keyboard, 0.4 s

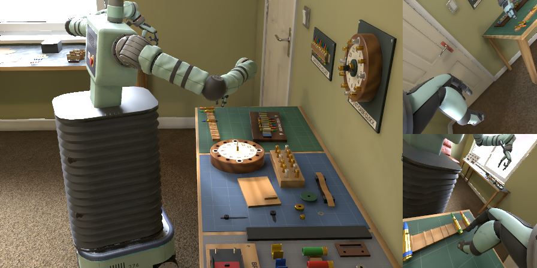R 76 693 1796, -21 96 -16, -58 1 82, 14, tips 13 21 104, 13 58 106, 5 37 62. L -262 550 2265, 0 100 0, -100 0 -3, 26, tips 13 -12 104, 13 -66 105, 5 -36 62. Base. Camera 753, 0 42 91, 100 1 0

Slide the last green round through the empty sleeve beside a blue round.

R> a22 f19 w14 e27
